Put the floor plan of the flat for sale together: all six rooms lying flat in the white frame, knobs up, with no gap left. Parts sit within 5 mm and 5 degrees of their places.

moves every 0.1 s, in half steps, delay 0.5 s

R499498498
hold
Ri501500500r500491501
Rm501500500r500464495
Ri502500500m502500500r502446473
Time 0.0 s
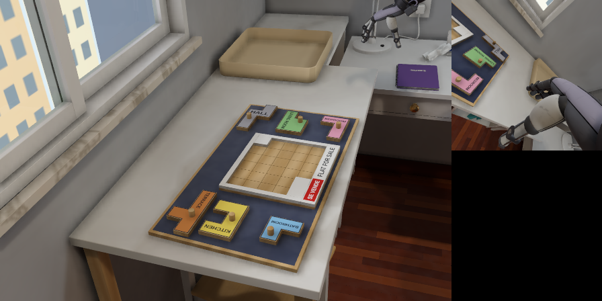C533 R603635588500600500420500560081t513490603i518589604m503590605r489590602e626568506

Rr502456456
Rr502479460
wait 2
Rr500500497
B503503505
B511511519
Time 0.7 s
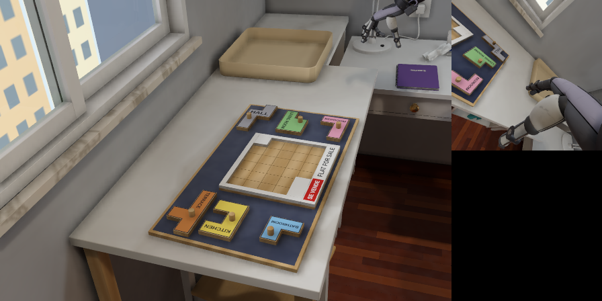C533 R603635588500600500420500560081t513490603i520589604m505590605r491534570e626568506

B521521538
B529530553
B534536562
B535537564
B532534560
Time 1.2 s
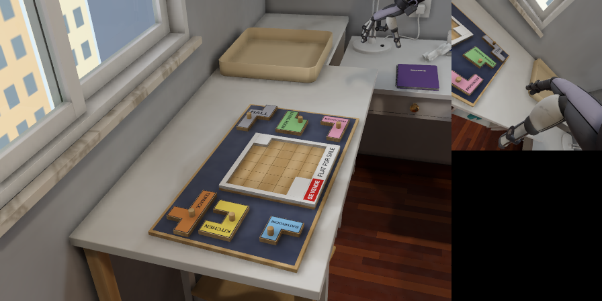C533 R602635587500600500420500559081t513489603i520589604m505590605r491534556e623568505

B526527549
B517518532
hold
hold
hold
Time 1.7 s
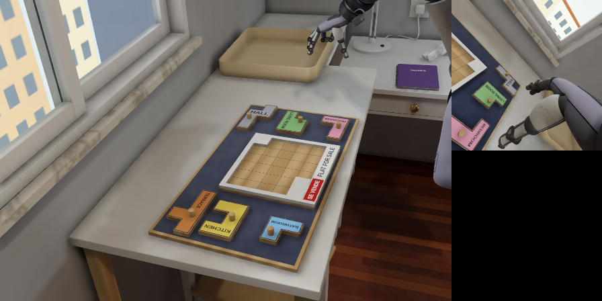C533 R553635570501600500409500542081t513489603i520589604m505590605r491534556e591568493

hold
hold
hold
hold
hold
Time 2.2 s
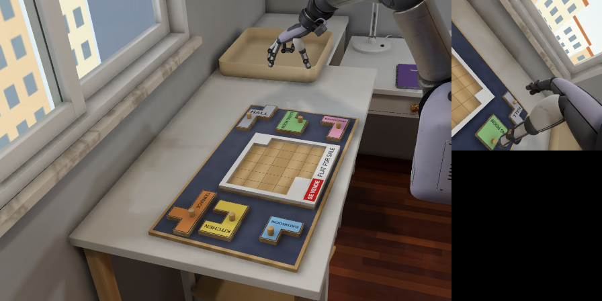C533 R537635560500600500406500535081t513489603i520589604m505590605r491534556e583568488

hold
R498506498
R492524499e505496517
R484550499498500502500e510494537
R475576496e516490560
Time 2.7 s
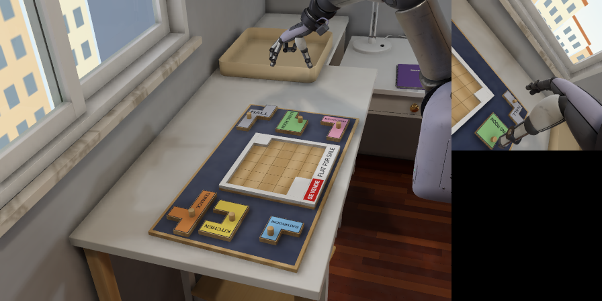C533 R537635561500600500406500535081t513489603i520589604m505590605r491534556e583568488

R467598485496498503500e521490578
R460612468498498502500e530492594
R454614447498498502500e538498607
R455604424498498502500e546504614
R456582406498496500500e550512617
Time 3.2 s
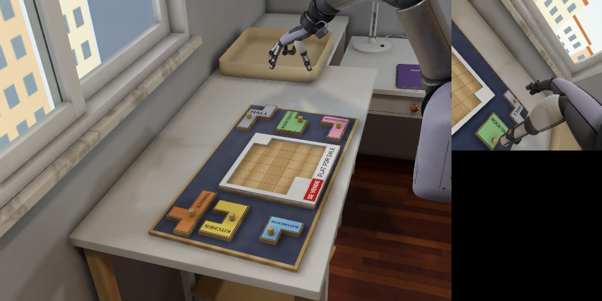C533 R536638561500600500406500535081t513489603i520589604m505590605r491534556e583568491

R462554395500494498500
R469526392502492498500e557526608
R479500398502492498500e557532600
R489482409502492500500e556536592
R498472427504492499500e547532571
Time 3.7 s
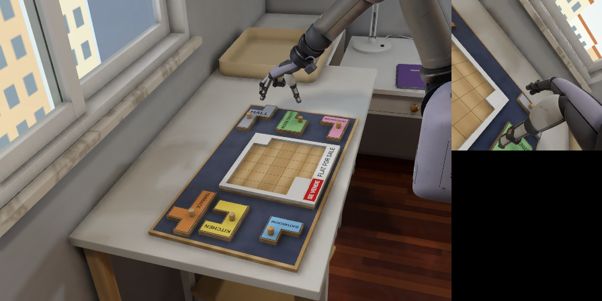C533 R528660554498600498406499534081t513489603i520589604m505590605r491534556e589567509

R501472447e535526553
R502478465e522520535
Re511512518
hold
hold
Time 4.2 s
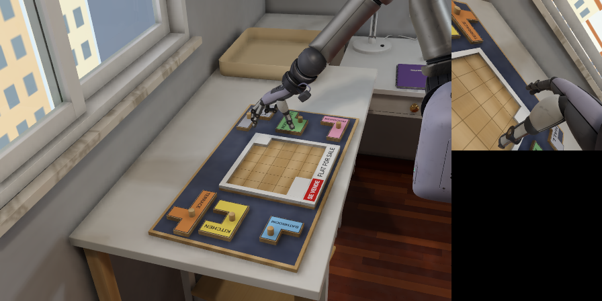C533 R522666533500600498404500529081t513489603i520589604m505590605r491534556e601573533

hold
hold
hold
R499498496
hold
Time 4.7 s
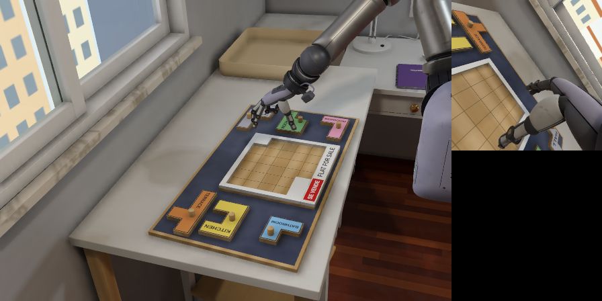C533 R522662527500600500404500527081t513489603i520589604m505590605r491534556e604575537

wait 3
R502510498t500507501i500490501m500493500
R499520496500498500500t500512501i500485501m500488500
R495534485500496498500t500512501i500487500m500488500
R485540470500492498500t500512500i500489500m500488500
R470534440502486500500t500512500i500488500m500488500
R452524411502480500500t500513500i500488500m500488500
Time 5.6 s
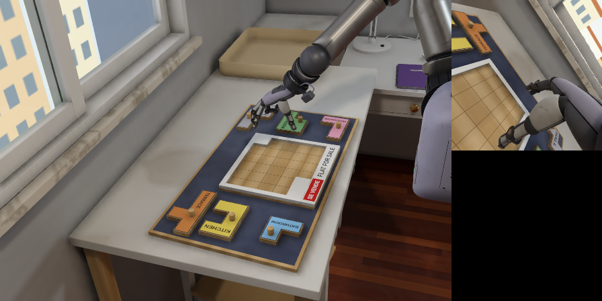C533 R522662527500600500404500527081t513491604i520587605m505588605r491534556e604575537

R440512382500474500500t500512500i500495500m500488500
R428504362500470500500t500504500i500495500m500495500
R424500349498466500500t500503500m500496500
R421500345498466500500t500500499i500499500
R423504345498466500500t500506499i500497499m500496499r500500499
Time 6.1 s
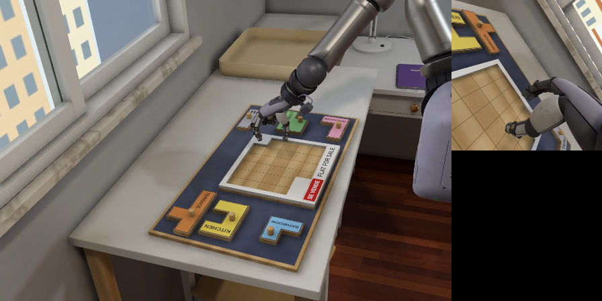C533 R518669520500600500402500521044t513510605i520565605m505569605r491534556e595577536

R426512352500468500500t500501500i500499500m500499500r501500500
R436534371500470502500t500506499i500496499m500497499r500500499e420546434
R450554397498476502500t500499500i500501500m500501500r500500501
R466564433
R481558463498492500500t500498501
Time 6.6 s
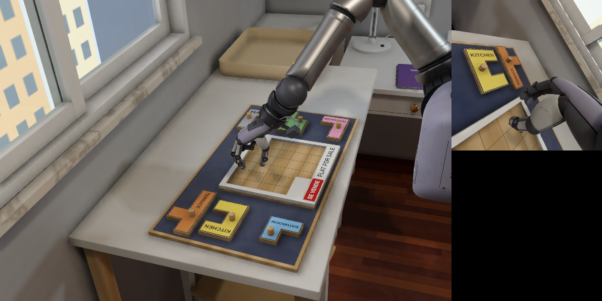C533 R503670491501600500400501499031t513517604i520561605m505561605r491534555e577579522

R493538485
R499520494
Rr500500499
hold
hold
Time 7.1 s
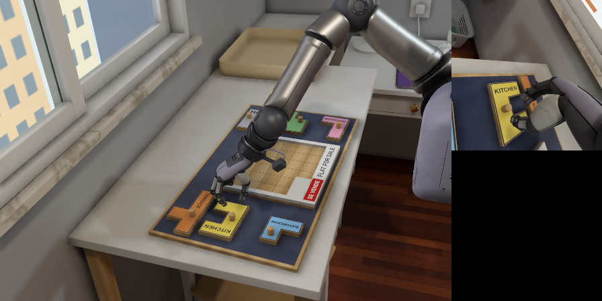C533 R494678472501600500401501484029t513519604i520560605m505560605r492534556e564586512

R500514500t500505500i500497501m500497501
R498528502t500512500i500489501m500489501
R498532502t500512500i500489500m500488500
R498524500t500504499i500498499m500498499
R500512500t501508497i499496498m500497498r500500499
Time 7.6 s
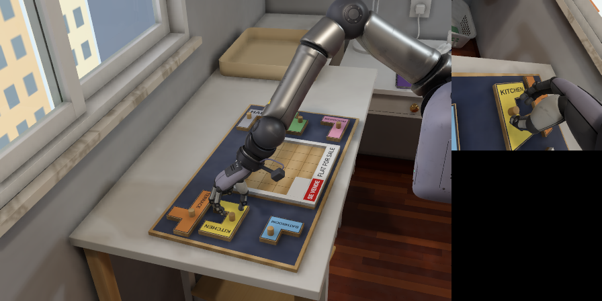C533 R493682471501600500401501483030t513518605i520560605m505561605r492534555e561590510

Rt501513495i499495498m500495497r500500497
Rt501515495i499492498m500493497
Rt501513496
Rt501512496r500500498
Rr500500498
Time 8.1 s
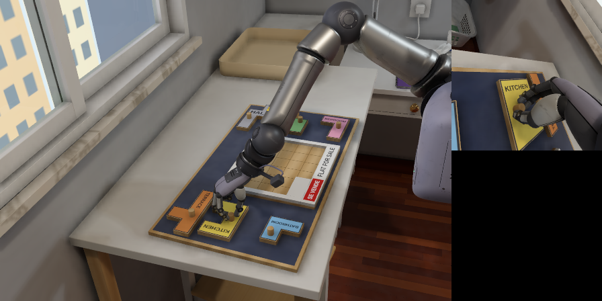C533 R493687471501600500401501483012t513528604i520552605m505553605r492534555e559593510

Rr500500498
hold
Rr500500498
hold
hold
Rr500499502
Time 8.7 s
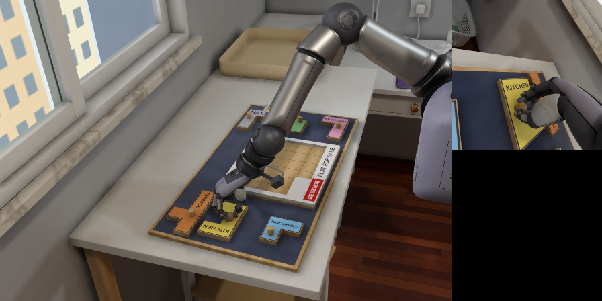C533 R493687472501600500401501483008t513531604i520551605m505551604r492534550e559593510

hold
hold
Rr500499501
Rr500499501
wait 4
R502484498
R502464500502502502500
R505442505503510504500
R512430512503522504500
R523440529503544504500
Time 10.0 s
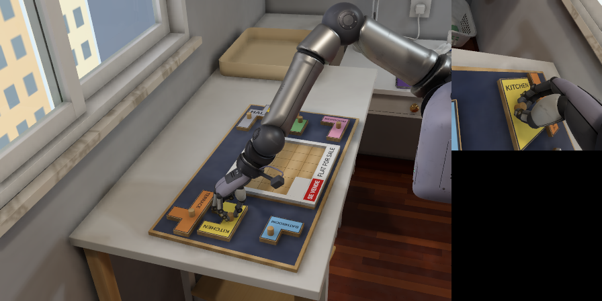C533 R493687472501600500401501483008t513531604i520551605m505551604r492532552e559593510

R534458545503568504500
R545478561503592504500
R553490572502610502500e517472471
R556496578502620502500e507482472
R558498581502624500500e502492475
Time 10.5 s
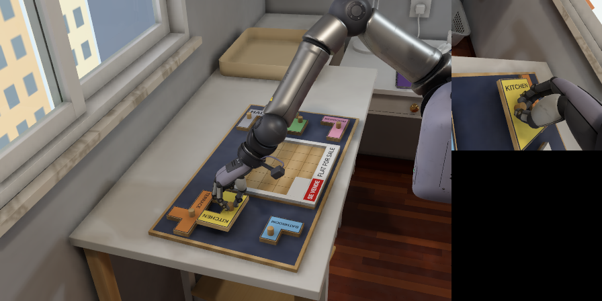C533 R494678474499600501400499493008t513531604i520551605m505551604r492532552e564586509

R558502579502622500500e497500480
R558504577502616500500e492506487
R549512565502600500500e485514494
R539520552502582498500
R526526534502554498500
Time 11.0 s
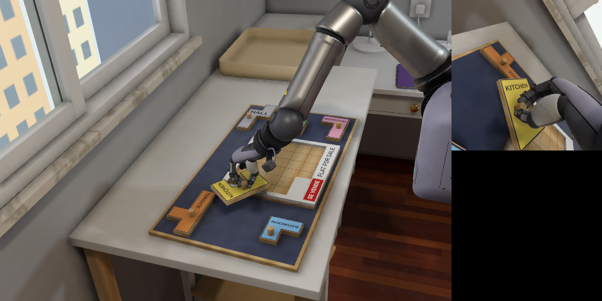C533 R504675488499600503421498562008t513531604i520551605m505551604r492532552e568580504

R514522520500532498500
R508516509500514500500
hold
hold
hold
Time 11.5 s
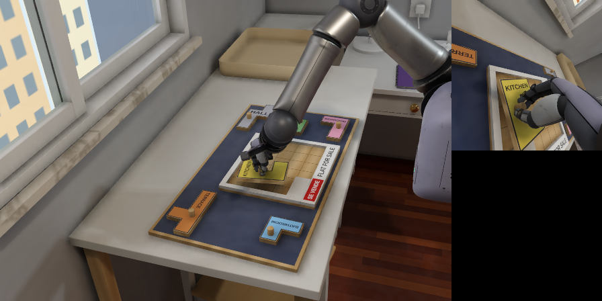C533 R513678501501600503476497597008t513531604i520551605m505551604r492532552e566582503

R500498498
hold
R500500498
R501504496501502504500
R501508494499504506500
R503512493
R501512496
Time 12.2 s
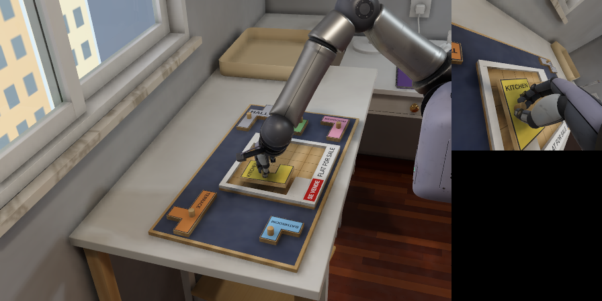C533 R514680502502600503482497598008t513531604i520551605m505551604r492532552e564583503

R502512498
R500512500
R501510496
R505508491
R504506489
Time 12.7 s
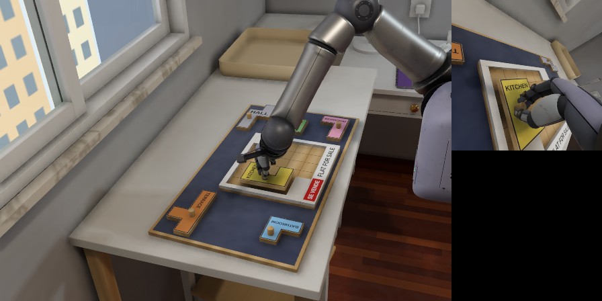C533 R514682501499600503484497599008t513531604i520551605m505551604r492532552e564584502

R505506491
R503506493
R502504498
hold
hold
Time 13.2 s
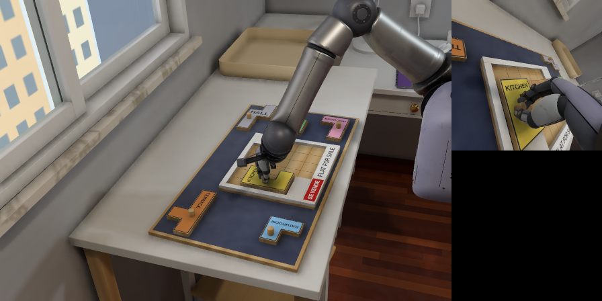C533 R514684500499600503484497599008t513531604i520551605m505551604r492532552e563585501

hold
Rt501508498i499496499m500496499r500499501
Rt500502500i500499500m500499500r500499500
R502496498t500499500i500501500m500501500r500501500
R502494498t500498500i500502500m500502500r500501499
R500488498t500497500i500503500m500503500
R498478498t500494500i500505500m500505500r500500501
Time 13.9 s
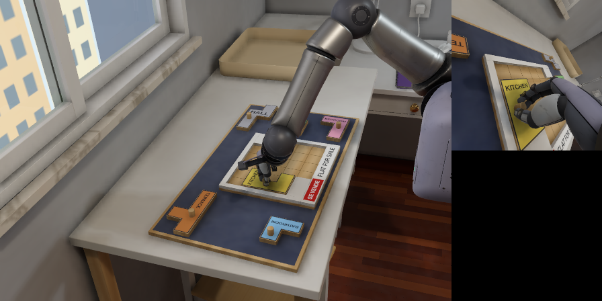C533 R514685500499600503484497599008t513531604i520551605m505551604r492532552e562586500

R488468492498498500500t500491500i500507500m500508500r500501502
R473462484498494498500t500492500m500505500r500501503
R442468469498486498500t500494500m500503500e490514502
R409478455498480498500r500501502
R378490439498472498500
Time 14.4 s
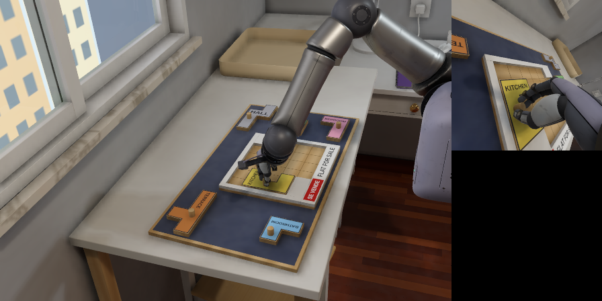C533 R514684500499600502484497599014t513528604i520554605m506554605r492532552e563585500

R358496429498468498500
R351500422498464500500e440598457
R353504421498464500500e440618457
R373510432500470502500e449626462
R398518448500476502500e462620458
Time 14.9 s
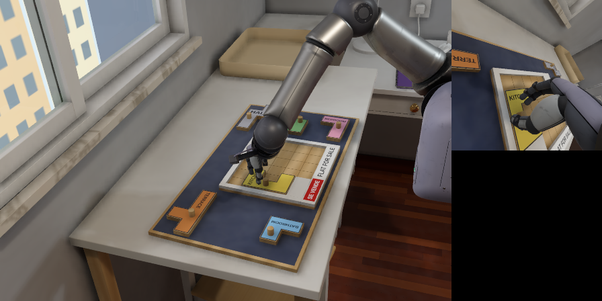C533 R507678496500600501478499598029t513519604i520560605m506560605r492533555e562586500

R434522469500484502500
R464520482
R484512491
R495506497
hold
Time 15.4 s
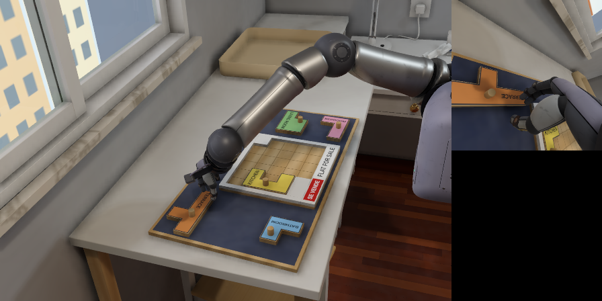C533 R476679480501600500455500589029t513518604i520560605m506560605r492534555e549610491

hold
hold
hold
hold
hold
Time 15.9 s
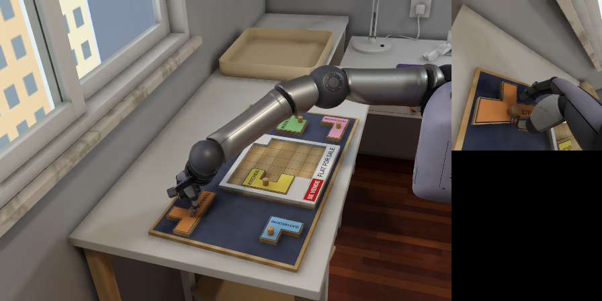C533 R469682477501600500451500587029t513518604i520560605m506560605r492534555e548618487

R502498500
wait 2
R502514500t500508500i500491500m500492500
R502528500t500511500i500488500m500488500
R502532500t500511500e496524503
R502524500t500504499i499498499m500498499e497522509
Rt500498500i500498500m500499500
Rt500504499i499496499m500497499
Rt501510497i499493498m499494498r500500498
